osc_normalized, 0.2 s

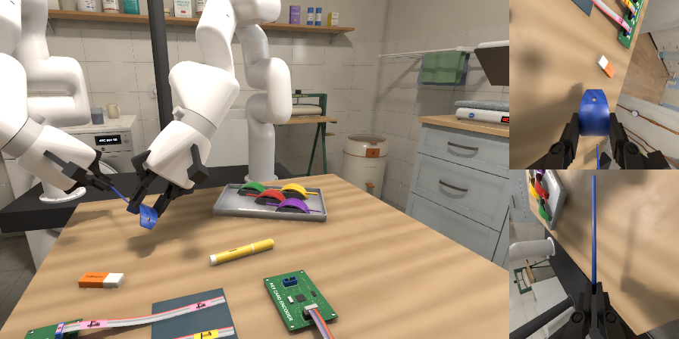R 363 -116 85, -34 62 -71, 35 -61 -71, 6. L 504 8 91, 30 -56 -77, 34 -69 64, 39. Camera 1013 92 309, -93 21 -32, 22 98 0

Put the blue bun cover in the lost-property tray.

[0.000, 0.000, 0.000, 0.000, 0.000, 0.000, 1.00, 0.016, 0.001, 0.002, -0.095, -0.034, 0.048, 0.35]
